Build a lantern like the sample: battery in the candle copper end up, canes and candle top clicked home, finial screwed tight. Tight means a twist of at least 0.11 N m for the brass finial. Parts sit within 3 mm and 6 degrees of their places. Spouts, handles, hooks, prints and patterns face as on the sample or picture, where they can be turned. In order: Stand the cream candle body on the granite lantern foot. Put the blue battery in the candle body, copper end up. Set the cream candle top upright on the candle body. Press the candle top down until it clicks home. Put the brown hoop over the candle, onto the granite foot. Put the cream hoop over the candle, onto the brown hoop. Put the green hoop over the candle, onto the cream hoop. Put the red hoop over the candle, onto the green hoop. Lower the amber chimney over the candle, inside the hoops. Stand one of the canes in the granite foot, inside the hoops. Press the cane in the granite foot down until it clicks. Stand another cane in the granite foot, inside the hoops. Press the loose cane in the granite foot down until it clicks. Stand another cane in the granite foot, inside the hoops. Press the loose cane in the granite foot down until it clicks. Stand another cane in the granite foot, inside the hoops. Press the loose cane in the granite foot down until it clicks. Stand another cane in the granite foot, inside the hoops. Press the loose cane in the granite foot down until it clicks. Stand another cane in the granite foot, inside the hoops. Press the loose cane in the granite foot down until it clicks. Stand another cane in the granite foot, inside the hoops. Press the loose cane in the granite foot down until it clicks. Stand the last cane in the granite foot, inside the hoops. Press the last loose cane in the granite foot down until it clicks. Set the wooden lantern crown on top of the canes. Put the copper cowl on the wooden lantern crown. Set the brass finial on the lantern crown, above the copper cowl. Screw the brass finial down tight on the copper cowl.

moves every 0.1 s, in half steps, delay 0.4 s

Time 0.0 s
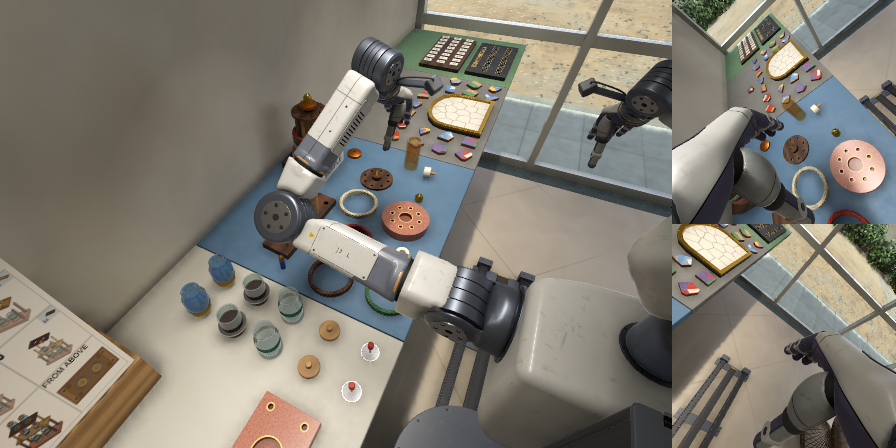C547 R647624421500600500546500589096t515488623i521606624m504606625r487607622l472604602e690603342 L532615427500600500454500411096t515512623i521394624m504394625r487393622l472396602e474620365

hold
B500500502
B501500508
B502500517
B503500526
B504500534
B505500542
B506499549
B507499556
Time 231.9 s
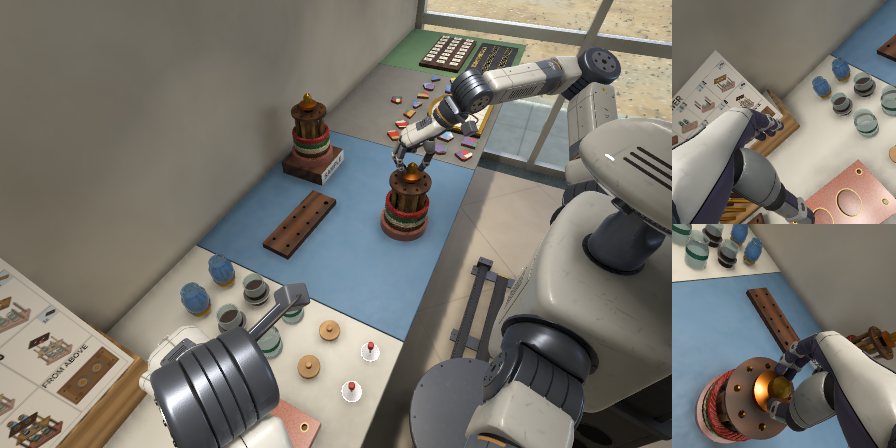C547 R546643430500600500401500487029t515525624i524569625m506569626r490540566l479539559e647603459 L460616289500600500581500441096t515512623i521394624m504394625r487393622l472396602e513620222

R498498497500412503500
R499500498498458501500
hold
hold
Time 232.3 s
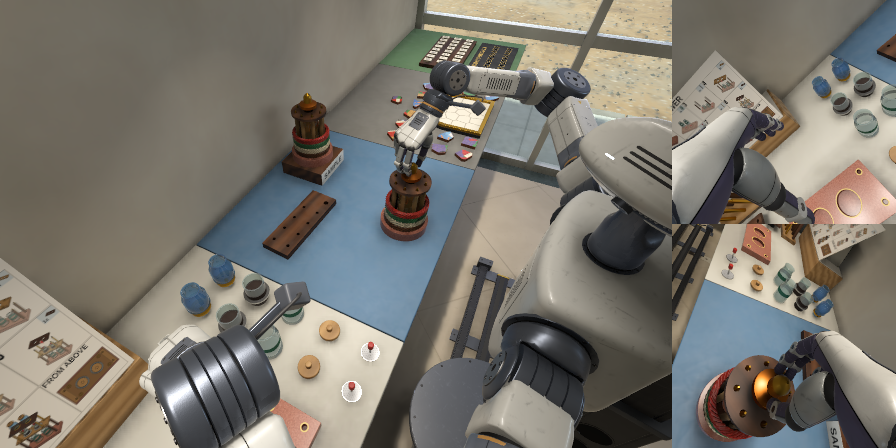C547 R546643430501600500438500422029t515525624i524569625m506569625r490540566l479539559e636614463 L460616289500600500581500441096t515512623i521394624m504394625r487393622l472396602e513620222

hold
R497500500502506499500t500504500i500496500m500495500
R498500501502510499500
R500500500500512500500t500504500i500496500m500494500
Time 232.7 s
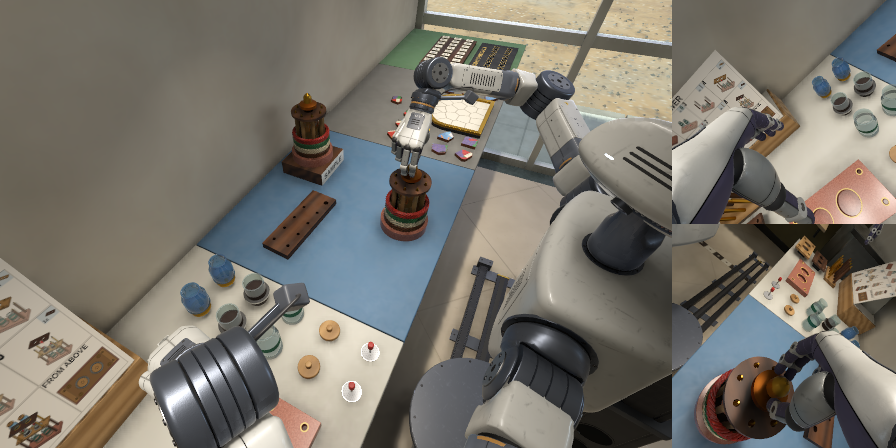C547 R546643430500600499453499412029t515525624i524569625m506569626r490540566l479539559e632615464 L460616289500600500581500441096t515512623i521394624m504394625r487393622l472396602e513620222

R502500499500514500500t500499500i500495500m500494500
R500500500500524500500m500494500
R500500500500540500500t501500500i500499500m500498499e532494497
R501502502500568500500t501509498i500499499m500497498l500500499
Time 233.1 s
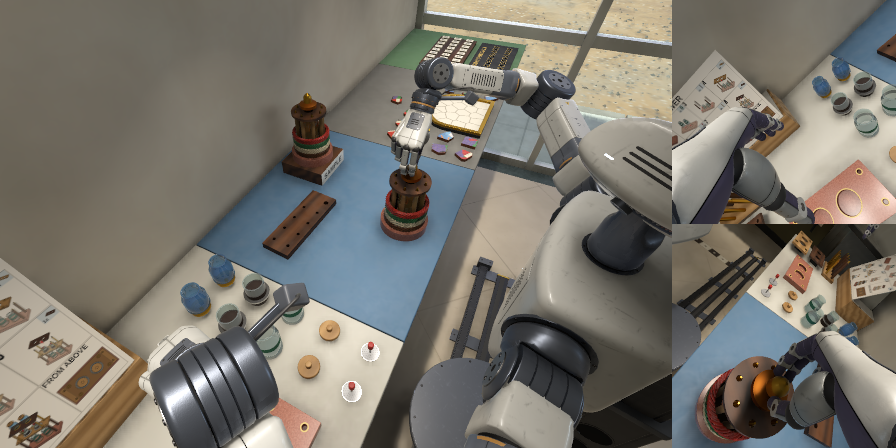C547 R546643430500600500448500415022t515527624i524565625m506563626r490540566l479539559e633614464 L460616289500600500581500441096t515512623i521394624m504394625r487393622l472396602e513620222

R503502500501592502500t502515497i499495498m500494497r500500497l500500497
R503500500501604502500t502518495i499492497m499491496e551480488
R502500499500606500500t502516496r500500497
R500500500500604500500i498491498m499490496r500500497l500500498
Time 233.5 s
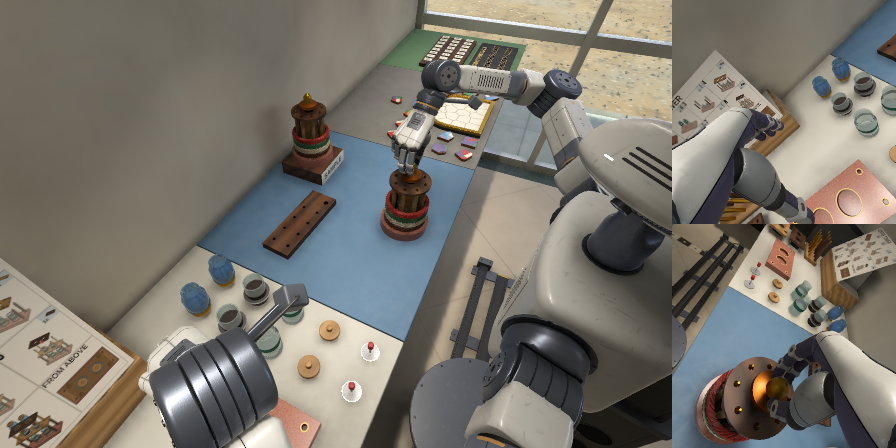C547 R545643430501600500427500431021t515527624i524563625m506561626r490540566l479540559e639613463 L459616289500600500581500441096t515512623i521394624m504394625r487393622l472396602e513621222

R500500500500608500500l501501498
R499500498500608500500m500491496r500500497l501501498e463450492
R499500498500612500500r499500497l500501498
R499500498502616499500
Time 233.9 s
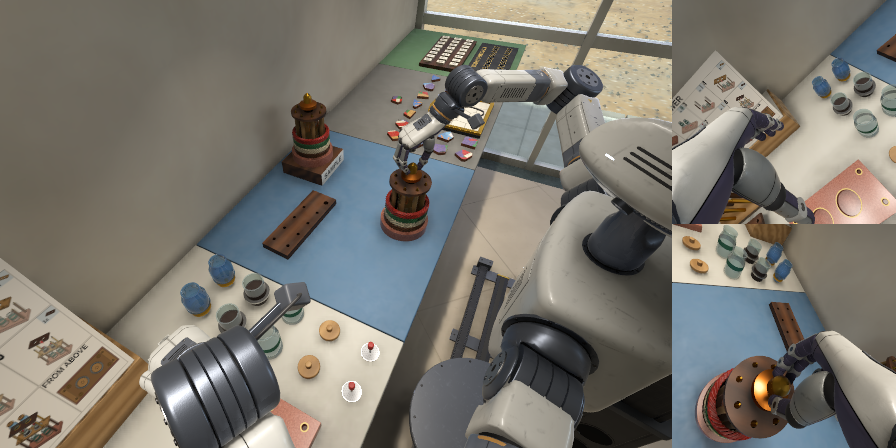C547 R546643430501600500400501496018t515529624i524563625m505561625r491540562l479540556e646609461 L460616289500600500581500441096t515512623i521394624m504394625r487393622l472396602e513620222

R499500498502622499500i499492497r500501497l500500498e395426474
R499500498502626499500
R499502498500628497500l500501498e389414444
R499502498500626497500e403392417
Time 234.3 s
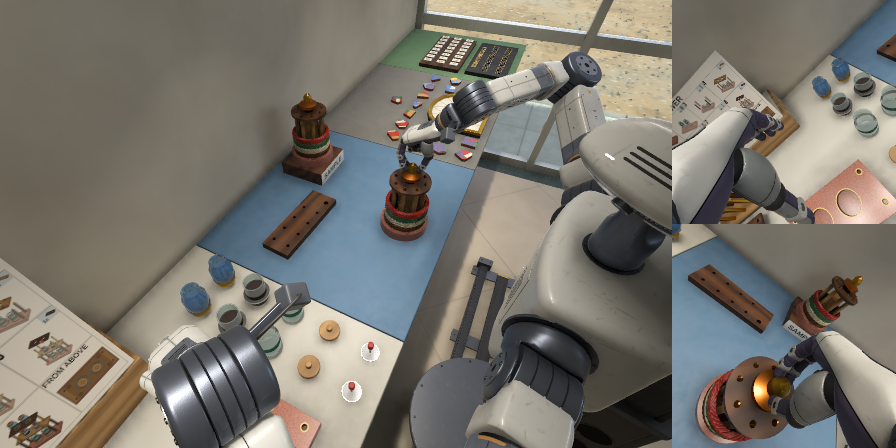C547 R546643430500600500432500573018t515529624i523562625m506561625r490540559l479541553e635599459 L460616289500600500581500441096t515512623i521394624m504394625r487393622l472396602e513620222

R500500500500628497500t502517495i499493498m500492497r499501499e414396407
R500500500502628499500e421428417
R498502501499628498500e427454429
R498502501499624498500e439472443
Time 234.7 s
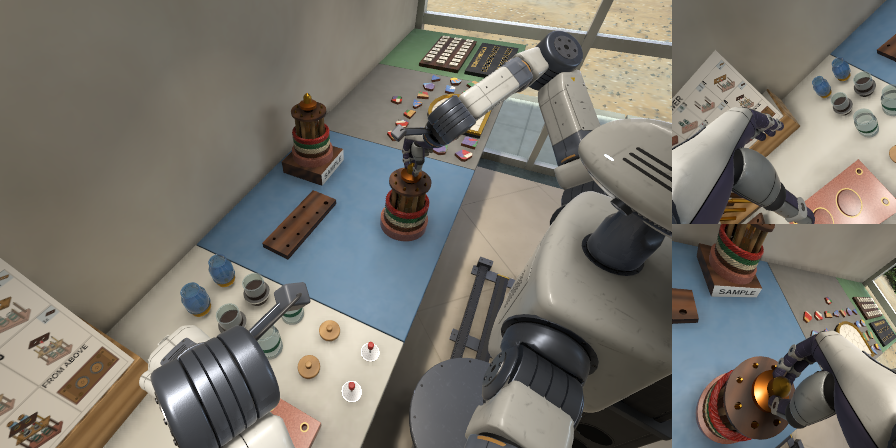C547 R546644430500600499501501600018t514529624i523562625m506560625r491541557l478542551e615582449 L460616289500600500581500441096t515512623i521394624m504394625r487393622l472396602e513620222

R497500500499588498500
R497500500499542498500
hold
hold
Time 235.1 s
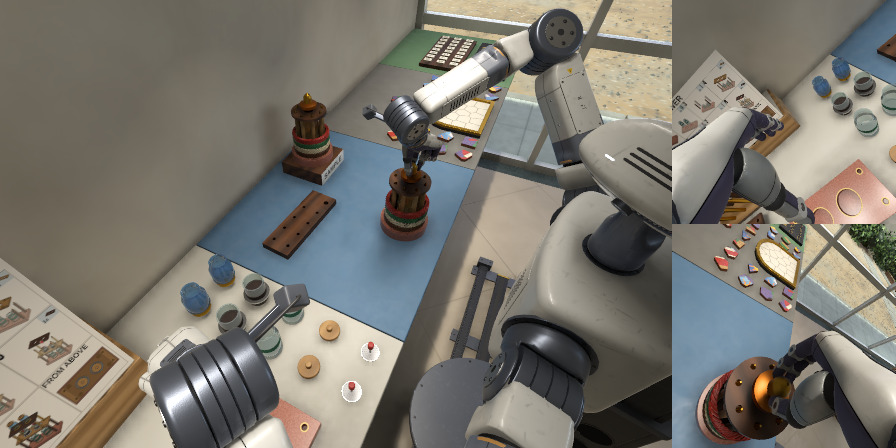C547 R546644430500600501582500557018t513529624i524562625m506561625r490542556l478542551e601571434 L460616289500600500581500441096t515512623i521394624m504394625r487393622l472396602e513620222

hold
R500500500500496500500t502510498i499496499m500495498r500501500
R500500500500488500500t500502500i500499500m500499500r500501500
R500500500498468501500t500498500i500502500m500502500r500499500
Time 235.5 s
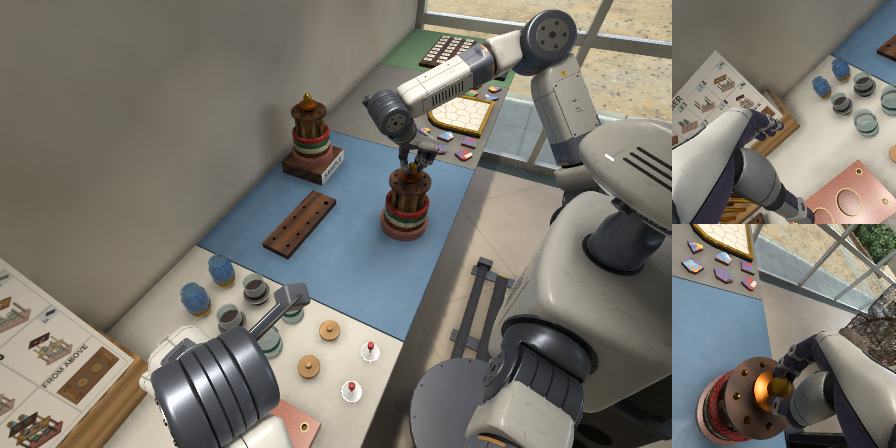C547 R546643430500600500587500549018t513529624i524562625m506561626r490542556l478542551e599571433 L460616289500600500581500441096t515512623i521394624m504394625r487393622l472396602e513620222

R498502501498446501500t500497500i500504500m500504500r500499500
R500502500500416500500t500495500i500504500m500505500e538492512
R500500500500392500500
R502498499500378500500t500499500i500502500m500504500r500500501l500500501
R500498500500376500500t501501500r500498503l501498503e593518547
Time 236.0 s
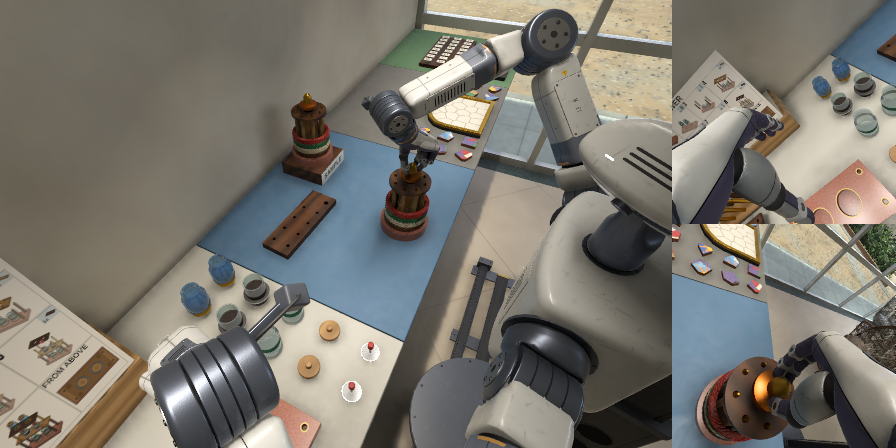C547 R546643430500600500579500561021t514527624i524564625m506563626r490542556l478542551e601570434 L460616289500600500581500441096t515512623i521394624m504394625r487393622l472396602e513620222

R501500502500376500500i500501500r500499506l501497504
R500500500500376500500i500501500l501497504e610550557
R500500500500376500500t501500500r500500503l500499504
R500500500500376500500r500500502e610584554
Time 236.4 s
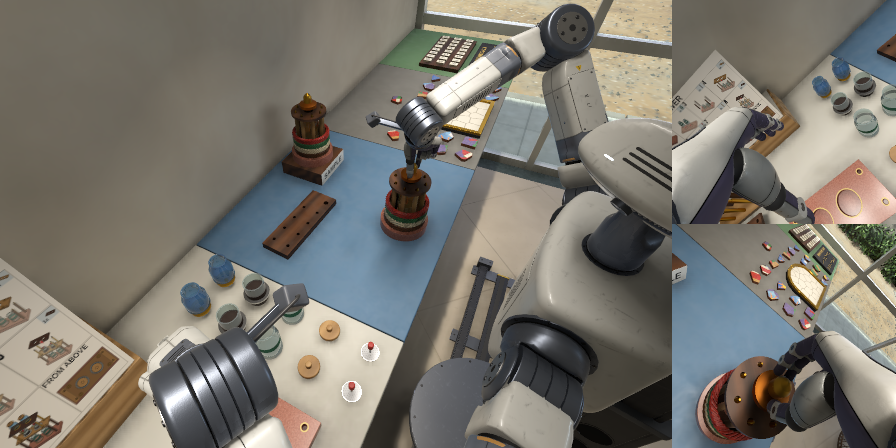C547 R546643430500600500517500599029t513524624i524567625m506568626r490541557l478542552e615572441 L459616289500600500581500441096t515512623i521394624m504394625r487393622l472396602e513621222

R501500502498382501500r500500502l500501503
R501502502498392501500r500500502l501500502e575580532
R500500503498396501500r500500502
R498500501498400501500r500500502l500500501e526570523
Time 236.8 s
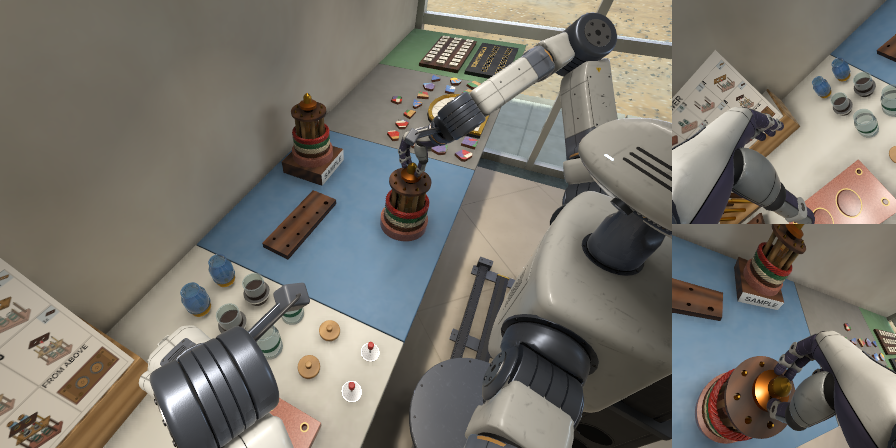C547 R546643430501600500436500577029t515525624i524568625m506569626r490540562l479539557e637584452 L460616289500600500581500441096t515512623i521394624m504394625r487393622l472396602e513621222

R498500501498398501500e501582529
R498502501500396500500e476588532
R500502503500392500500e454578528
R500502503500386500500
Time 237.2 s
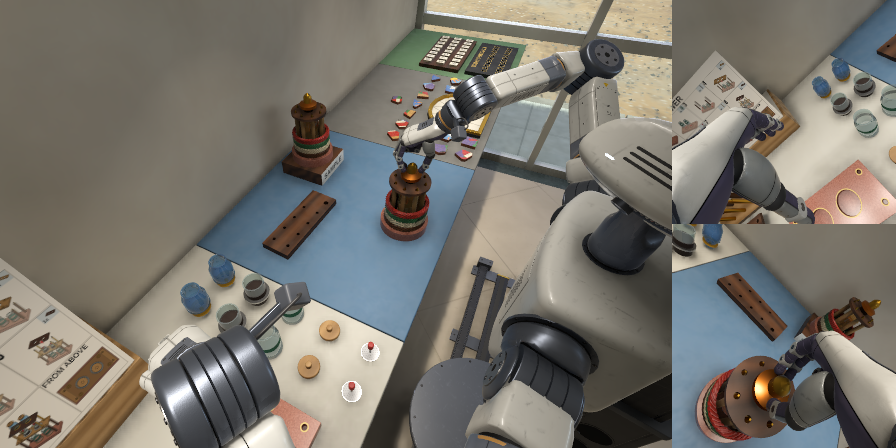C547 R546643430500600500400500504029t515524624i524569625m506569626r490540565l479539559e648599458 L460616289500600500581500441096t515512623i521394624m504394625r487393622l472396602e513621222

R500500500500382500500
R498500497498414501500
R498500497498458501500
hold
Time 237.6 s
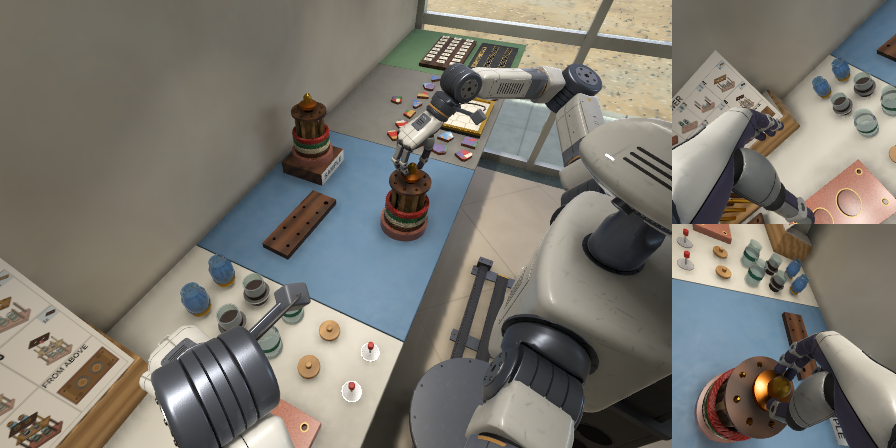C547 R546643430500600500423501436029t515524624i524569625m506569626r490540566l478539560e640614463 L460616289500600500581500441096t515512623i521394624m504394625r487393622l472396602e513620222

hold
hold
R500500500502504499500t500505500i500495500m500494499
R500500500502508499500
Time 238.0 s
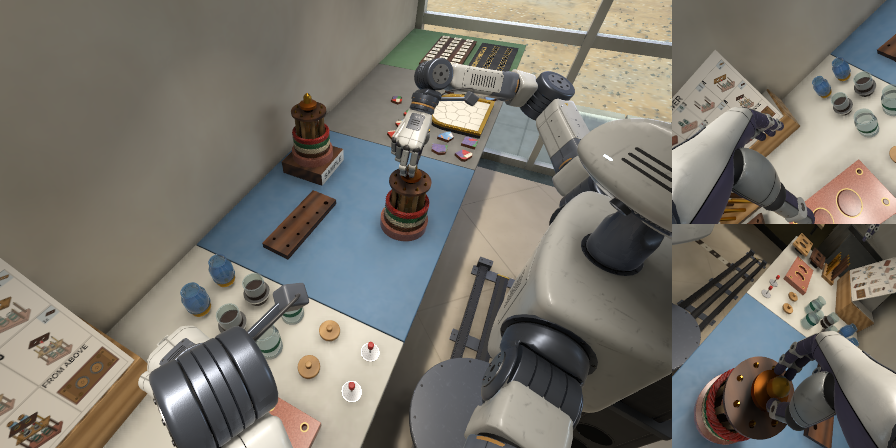C547 R545643430500600499453499412029t515524624i524569625m506569626r490540566l478539560e632615464 L459616289500600500581500441096t515512623i521394624m504394625r487393622l472396602e513620222

R501500502500512500500t500505500i500495500m500494500
R501500502500514500500t500499500i500495500m500495500
R500500500500524500500t500501500i500499500m501500500
R500500500500540500500t501508498i499497499m500497498r500500499l501500499
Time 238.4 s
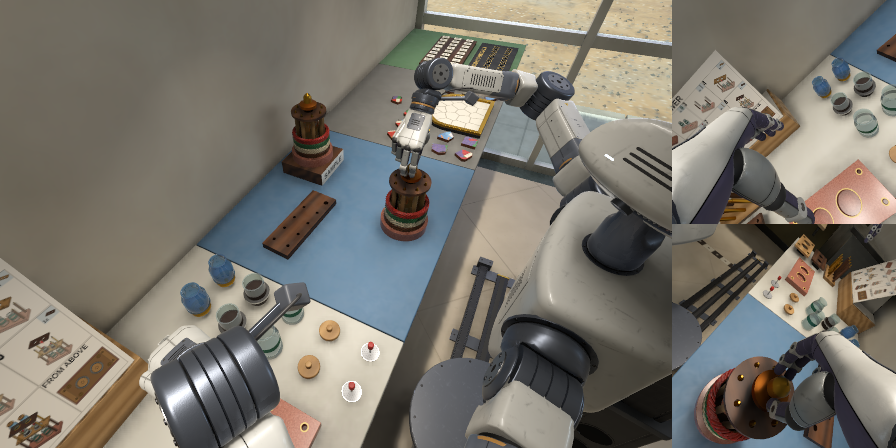C547 R546643430500600500452500413025t515527624i524566625m506566625r490540566l478539560e632615464 L459616289500600500581500441096t515512623i521394624m504394625r487393622l472396602e513620222

R501502502500568500500t502516496i499495498m500495497r500500497l501500497e550490494
R501500502500592500500t503519494i499492497m499493496
R502500499500604500500t502516495m500493497r500500497l501500497
R499500498500606500500i498491497r500500497l501500497
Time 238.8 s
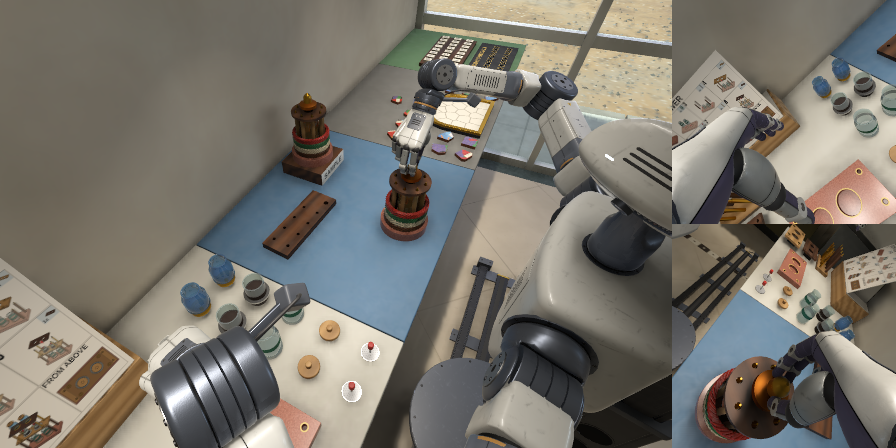C547 R546643430500600500440500420022t514527625i524563626m506563626r490540566l478539560e636615464 L459616289500600500581500441096t515512623i521394624m504394625r487393622l472396602e513620222

R499500498500606500500t502516495i498490497m500492497
R499500498500606500500r500500497l500500498e488460494
R500500500500608500500t503517495r500501497l500500498
R500500500500610500500l500500498
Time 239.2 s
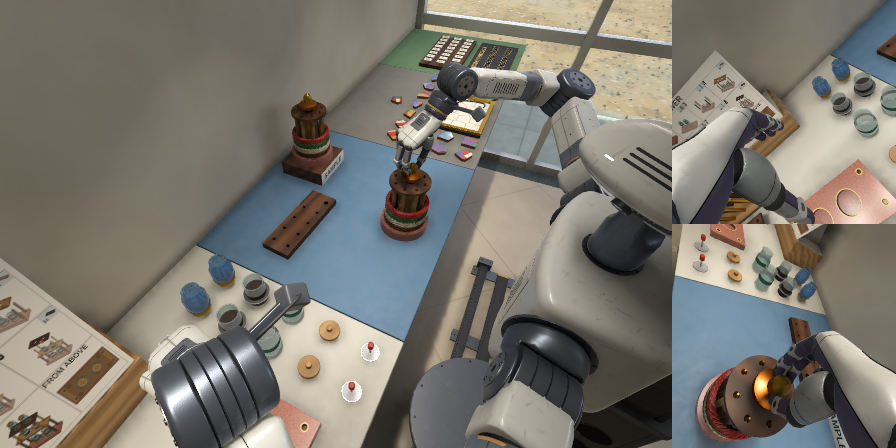C547 R546644430501600500405501469018t514530624i525564625m506563624r490540562l479539556e645612462 L460616289500600500581500441096t515512623i521394624m504394625r487393622l472396602e513620222

R499500498502618499500e411434485
R499500498502622499500m500493498r500501498l500501499
R497500500502628499500e383424463
R497500500500626497500e394406441
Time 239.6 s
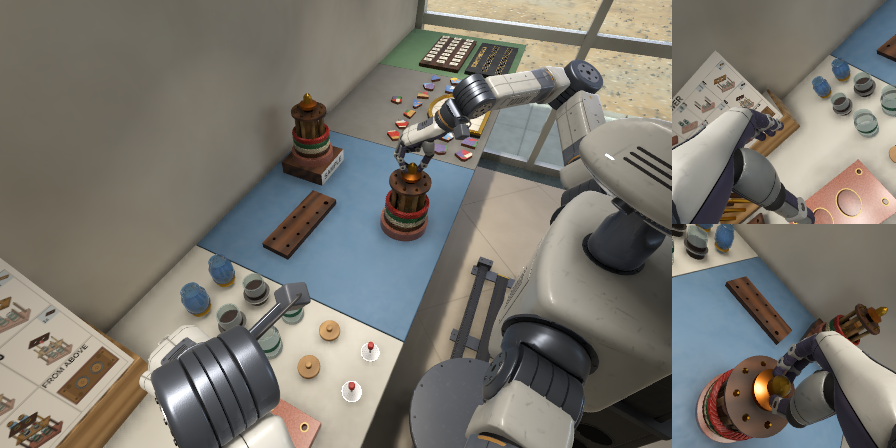C547 R546644430500600499409501541018t514530624i524563625m506562624r490540559l479539553e639604461 L460616289500600500581500441096t515512623i521394624m504394625r487393622l472396602e513620222

R500500500500626497500t504517495r499501499l500501499e405386415
R500500500500626497500e415394406
R500500500500628497500e421422414
R498500501500630497500e426452428
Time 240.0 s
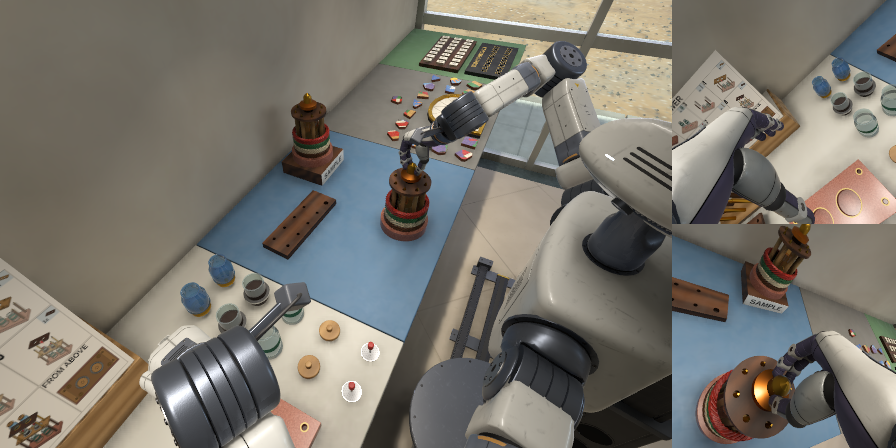C547 R546644430499600499469500595018t514530624i524563625m506562625r491541557l479540552e619588454 L460616289500600500581500441096t515512623i521394624m504394625r487393622l472396602e513620222

R498502501499626498500e437468437
R498500501499590498500e460478455
R498500501499542498500
hold
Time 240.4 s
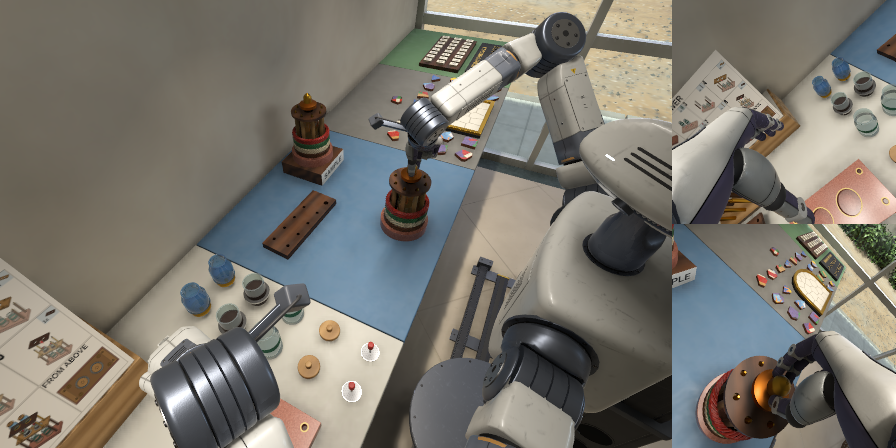C547 R546644430499600500552500585018t514530624i524563625m506562625r490542556l478541551e604572437 L460616289500600500581500441096t515512623i521394624m504394625r487393622l472396602e513620222

hold
Rt505517495r500501499l500501499
R500502500500498500500t503511497i499495498m500496498r500501500l500501500
R500502500498494501500t500502500i500499500m500499500r500500501l500500501
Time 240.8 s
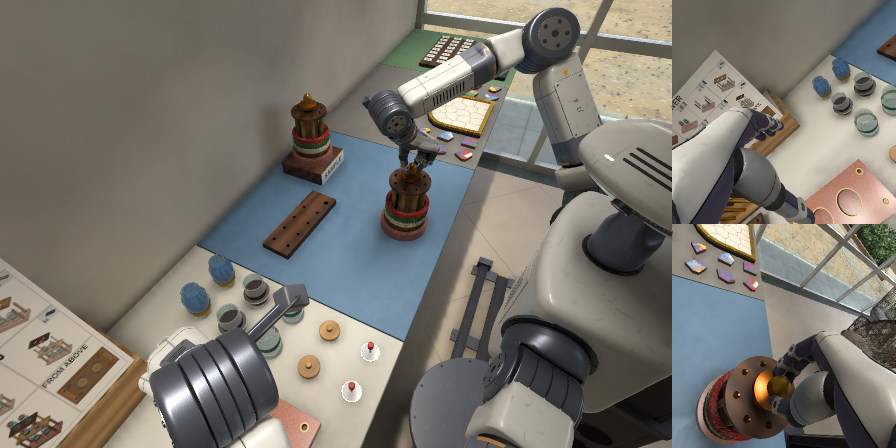C547 R546644430500600501587500549018t514530624i524563625m506562625r490542556l478541551e599569431 L460616289500600500581500441096t515512623i521394624m504394625r487393622l472396602e513620222

R500500500497482500500t500498500i500502500m500502500r500499500l500499501
R498500501497462500500t500497500i500504500m500504500
R498502501499436498500t500496500i500504500m500504500
R500500500500408500500m500503500e545492515
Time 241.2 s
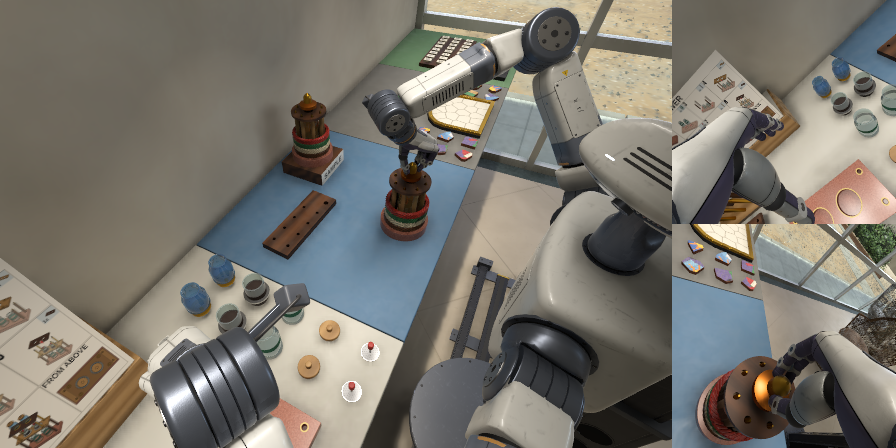C547 R546644430500600501587500549019t514529624i524563625m506562625r490542556l478542551e599569431 L460616289500600500581500441096t515512623i521394624m504394625r487393622l472396602e513620222

R500498497500386500500t500499500i500502500m500503500r500500502l501500501
R502498499500376500500r500501504
R502500499500376500500t501500500r500499504l501499505e595524550
R501502502500376500500i499501500r500499503
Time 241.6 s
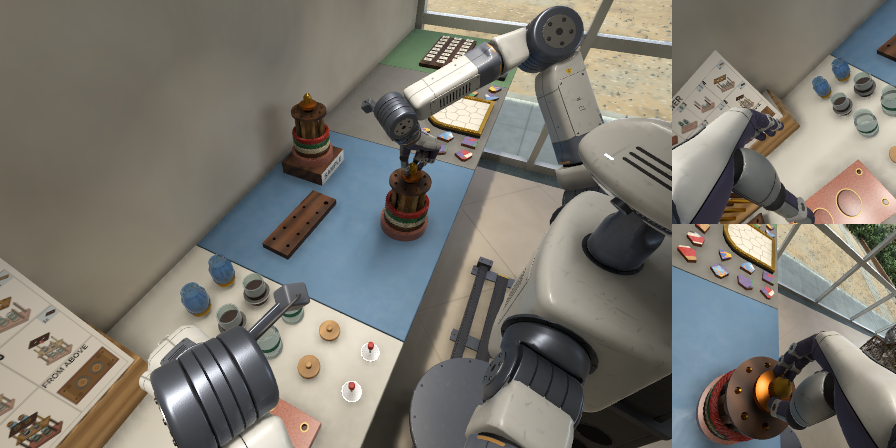C547 R546644430500600500567500574027t514525624i524567625m506566625r490541556l478541552e604569434 L459616289500600500581500441096t515512623i521394624m504394625r487393622l472396602e513620222

R500500500500376500500r500497504l500499503e614556559
R500500500500376500500l500500502
R500498500498380501500r500500502e604586553
R500500503498384501500r500500502l500500502
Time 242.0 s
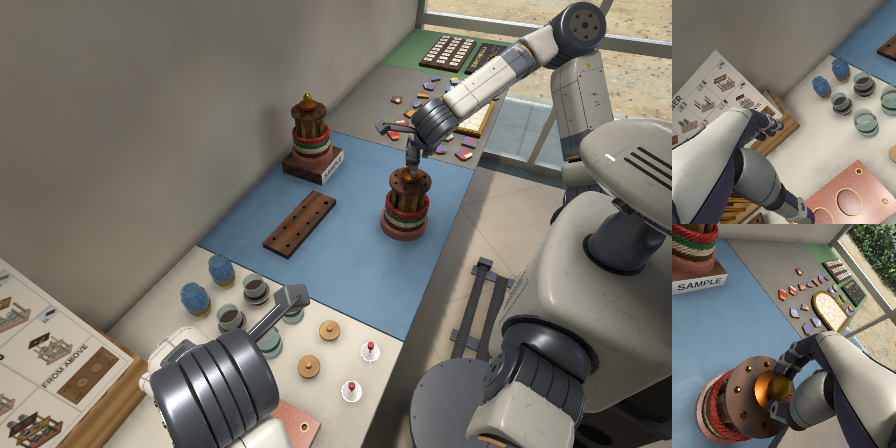C547 R546644430500600500489500599029t514524624i524568625m506568625r490541560l478540555e622573443 L460616289500600500581500441096t515512623i521394624m504394625r487393622l472396602e513621222

R500502503498392501500
R498502501498396501500r500500502
R498500501498400501500r500501501l501500501e518582529
R498500501500398500500r500501501e493586532
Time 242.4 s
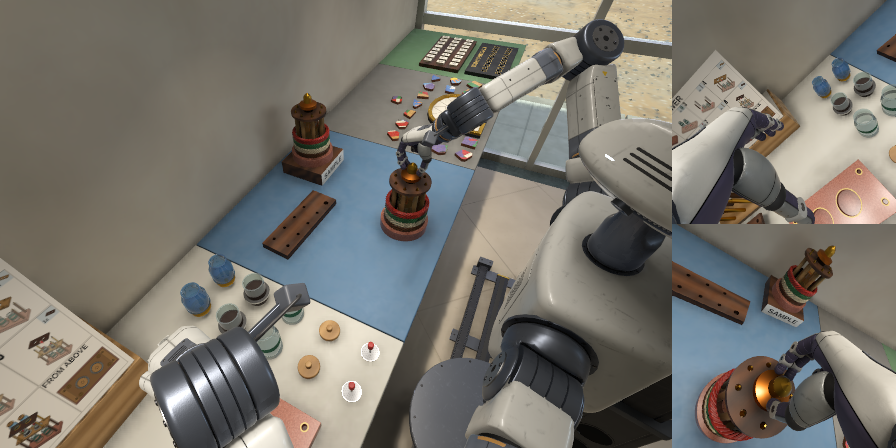C547 R546643430501600500413501550030t515524624i523569625m506568625r490539564l478540558e642588454 L460616289500600500581500441096t515512623i521394624m504394625r487393622l472396602e513620222

R500502503500396500500e471586531
R500502503500390500500
R500500500500384500500
R499498498498388501500
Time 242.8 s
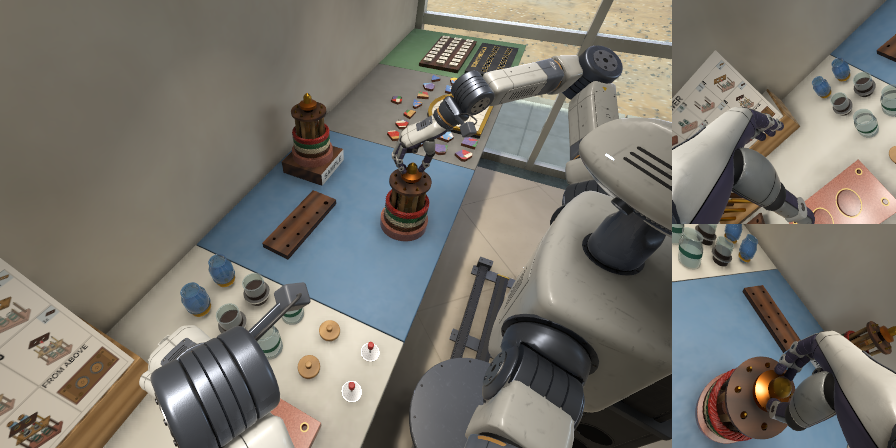C547 R546643430500600500402501482030t515524624i523569625m506568625r490540566l479540559e647605460 L460616289500600500581500441096t515512623i521394624m504394625r487393622l472396602e513620222

R499500498498428501500
R500500500500470500500
R502500499
hold
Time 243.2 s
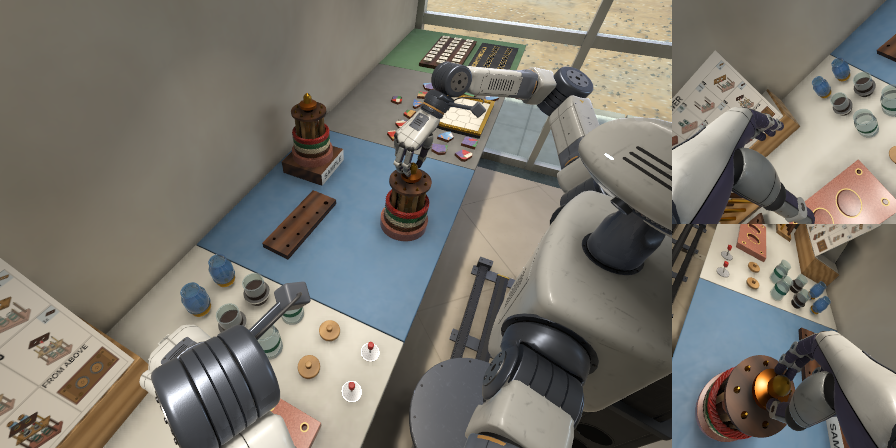C547 R546643430500600500435500424030t515524624i523569625m506568625r490540566l479540559e635613463 L460616289500600500581500441096t515512623i521394624m504394625r487393622l472396602e513620222

Rt500502500
R498500501500504500500t500505500i500496500m500496500
R498500501500508500500t500505500
R500500500500510500500t500505500i500496500m500496500
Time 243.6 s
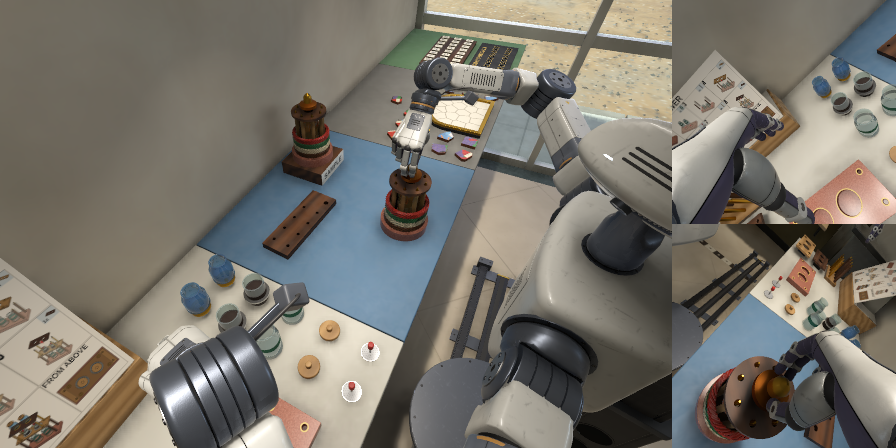C547 R546643430500600500453500412030t515524624i523569625m506568625r490540566l479540559e632614464 L460616289500600500581500441096t515512623i521394624m504394625r487393622l472396602e513620222

R500500500500512500500t500499500i500496500m500496500
R500500500500520500500i500496500m500496500
R500500500500532500500t500502499i501500500m500501500
R501502502500554500500t501511497i500499499m500499499r500500499l500500499
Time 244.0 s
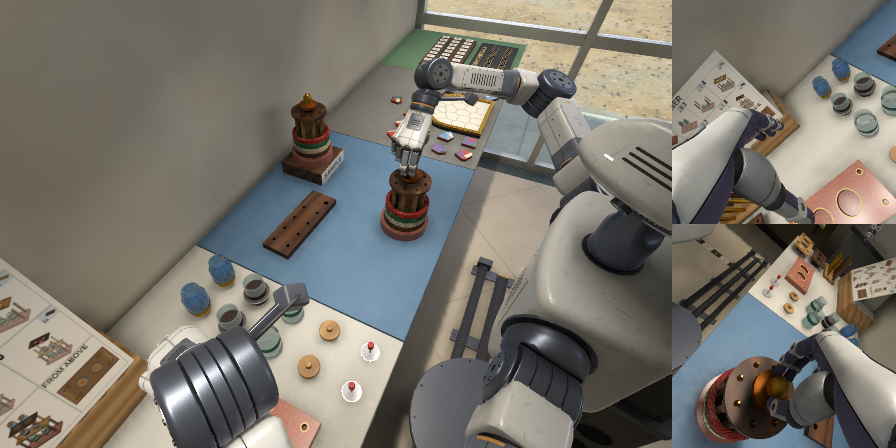C547 R546643430500600500450500413023t515527625i523566625m506565625r490540566l479540559e633614464 L460616289500600500581500441096t515512623i521394624m504394625r487393622l472396602e513620222

R501502502500584500500t502517496i499496499m500496498r500500497l500500497
R502500499500602500500i499494498e556482489
R500498497500606500500t502512497m500495498r500500497
R499500498500606500500t502512497i498492498m500494498r500500497l501501498
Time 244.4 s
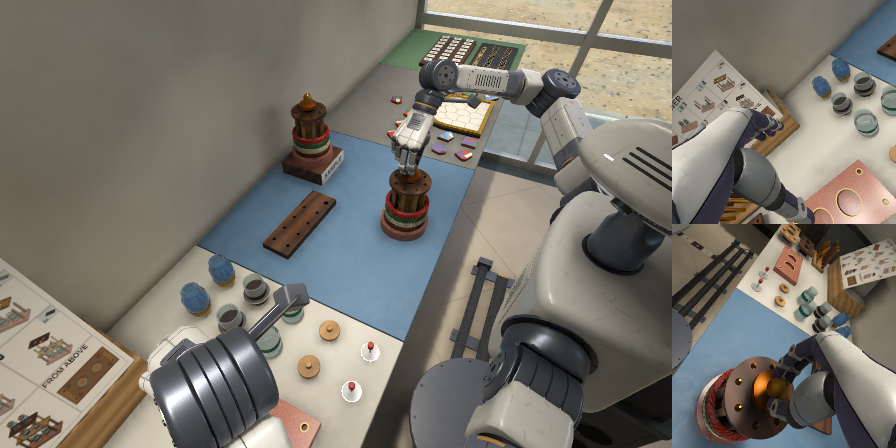C547 R546643430500600500436500423022t514527624i524564625m506564625r490540566l479540559e638614463 L459616289500600500581500441096t515512623i521394624m504394625r487393622l472396602e513620222

R499500498500606500500t503514496i498492498m500493497l501501498
R499500498500606500500t503516495r500500497l501501498e473456493
R499500498500610500500i499492497r500500497l500500498
R497500500502616499500l500500498
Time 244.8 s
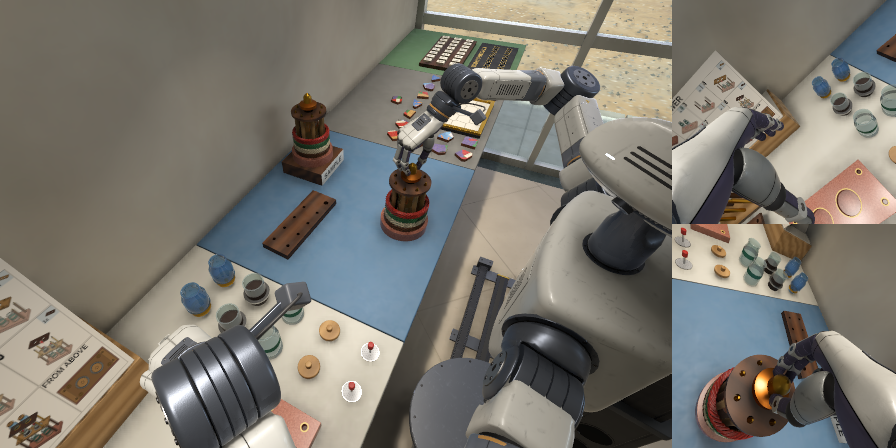C547 R546644430501600500401501489018t514531624i524564625m506563625r490540562l479540556e646610461 L460616289500600500581500441096t515512623i521394624m504394625r487393622l472396602e513621222

R497500500502620499500e400426478
R497500500502626499500r500501498l500501498
R498500501502628499500e386422454
R497500500500628497500e393404429
